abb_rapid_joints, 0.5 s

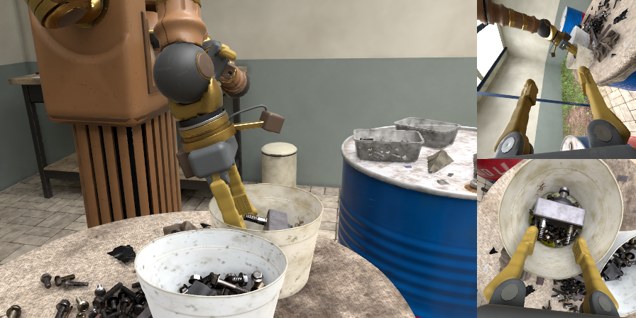R joints 123 17 -30 101 80 -28 68, 455 -472 83, 30 5 -95, 16 -99 0, 63. L joints 36 20 109 130 7 38 -27, 326 -150 238, 37 -92 -10, -49 -11 -86, 72. Torso joints 519. Camera 586 -949 341, -26 91 -32, 97 26 -3
T_ROB_R: MoveAbsJ [123.0,16.9,-30.2,101.0,79.8,-28.5,68.1], vmax, fine, tool0;
T_ROB_R: g_MoveTo 63.2;
T_ROB_L: MoveAbsJ [36.0,19.6,108.9,130.0,7.4,38.1,-26.9], vmax, fine, tool0;
T_ROB_L: g_MoveTo 72.1;
Set_torso [518.6];

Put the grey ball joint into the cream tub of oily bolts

T_ROB_R: MoveAbsJ [138.0,9.4,-40.3,109.2,71.1,-36.7,75.8], vmax, fine, tool0;
T_ROB_L: MoveAbsJ [36.0,19.6,108.9,130.1,7.4,38.3,-26.9], vmax, fine, tool0;
